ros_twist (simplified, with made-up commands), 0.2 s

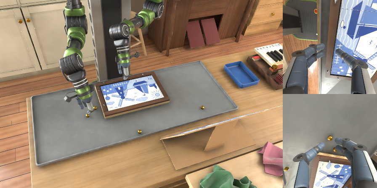R 536 -293 830, -5 -2 -100, -94 -34 5, 26, tips 0 -22 146, 12 21 146, -12 21 147. L 367 -60 829, -6 1 -100, 100 -1 -6, 29, tips 0 24 145, 12 -22 146, -12 -22 146. Base. Camera 1275 -333 1704, -63 26 -73, 35 94 4

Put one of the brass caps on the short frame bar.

right_twist: {linear: {x: 0.000, y: 0.000, z: 0.000}, angular: {x: 0.00, y: 0.00, z: 0.00}}
right_gripper: {position: 0.026}
right_thumb: {thumb_x: 0.000, thumb_y: 0.000, thumb_z: 0.000}
right_index: {index_x: 0.000, index_y: 0.000, index_z: 0.000}
right_middle: {middle_x: 0.000, middle_y: 0.000, middle_z: 0.000}
left_twist: {linear: {x: 0.001, y: -0.005, z: 0.009}, angular: {x: 0.00, y: 0.00, z: 0.00}}
left_gripper: {position: 0.029}
left_thumb: {thumb_x: 0.000, thumb_y: 0.000, thumb_z: 0.000}
left_index: {index_x: 0.000, index_y: 0.000, index_z: 0.000}
left_middle: {middle_x: 0.000, middle_y: 0.000, middle_z: 0.000}
cmd_vel: {linear: {x: 0.000, y: 0.000}, angular: {z: 0.00}}
